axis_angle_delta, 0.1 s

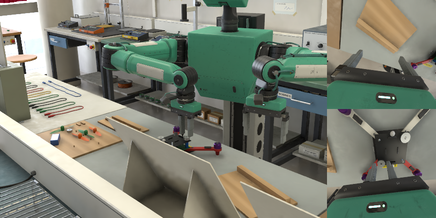R 509 60 91, 0 0 -100, -17 -99 0, 30. L 564 384 171, 0 0 -100, -3 -100 0, 110. Base. Camera 1688 825 680, -76 -56 -33, -58 81 -4

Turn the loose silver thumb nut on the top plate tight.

right position: 0.0 0.0 -0.1; rotation: 0.00 0.00 1.00 29.0
left position: 0.0 0.0 0.0
